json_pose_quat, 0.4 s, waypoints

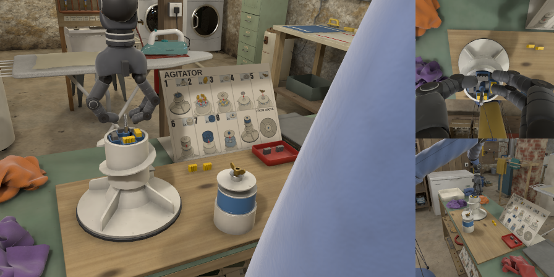R 764 -122 237, 0 0 -100, -28 -96 0, 26, tips 0 -25 159, 15 23 160, -15 24 160. Camera 64 217 576, 68 -58 -44, -63 -77 5
{"arm": {"position": [0.764, -0.122, 0.237], "rotation": [0.001, -0.990, 0.143, -0.001], "gripper": 0.026, "thumb": [0.000, -0.025, 0.159], "index": [0.015, 0.023, 0.160], "middle": [-0.015, 0.024, 0.160]}}

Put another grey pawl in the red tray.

{"arm": {"position": [0.766, -0.118, 0.237], "rotation": [0.002, -0.998, 0.061, -0.001], "middle": [-0.015, 0.023, 0.160]}}
